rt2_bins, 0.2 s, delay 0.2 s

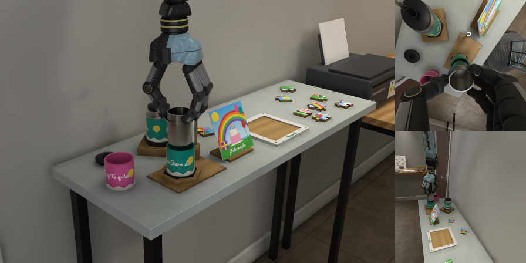R 656 -126 1026, -5 1 -100, -99 15 5, 53, tips 0 -36 176, 30 28 177, 0 40 178, -30 27 177. Camera 481 843 1398, 12 -91 -40, -99 -14 2

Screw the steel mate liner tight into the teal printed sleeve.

0 128 128 120 128 128 128 192 128 128 128 128 128 128 128 128 128 128 128 128
